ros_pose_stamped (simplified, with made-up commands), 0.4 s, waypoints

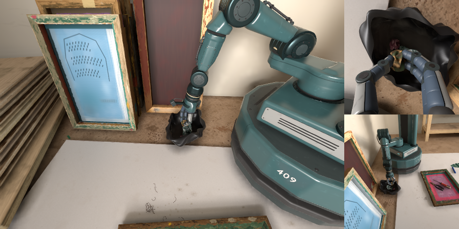R 406 255 114, 11 18 -98, 90 -44 3, 9, tips 0 -17 122, 10 7 124, -10 6 123. Camera 42 639 622, 57 -49 -66, -66 -75 -1
pose: {position: {x: 0.4060, y: 0.2551, z: 0.1140}, orientation: {x: -0.842, y: -0.529, z: -0.097, w: 0.046}}
gripper: {position: 0.0094}
thumb: {thumb_x: 0.0000, thumb_y: -0.0174, thumb_z: 0.1223}
index: {index_x: 0.0097, index_y: 0.0069, index_z: 0.1236}
middle: {middle_x: -0.0097, middle_y: 0.0059, middle_z: 0.1231}

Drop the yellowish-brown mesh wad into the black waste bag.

pose: {position: {x: 0.4062, y: 0.2373, z: 0.0887}, orientation: {x: -0.842, y: -0.529, z: -0.094, w: 0.045}}
gripper: {position: 0.0062}
thumb: {thumb_x: 0.0000, thumb_y: -0.0151, thumb_z: 0.1223}
index: {index_x: 0.0097, index_y: 0.0044, index_z: 0.1223}
middle: {middle_x: -0.0097, middle_y: 0.0050, middle_z: 0.1229}
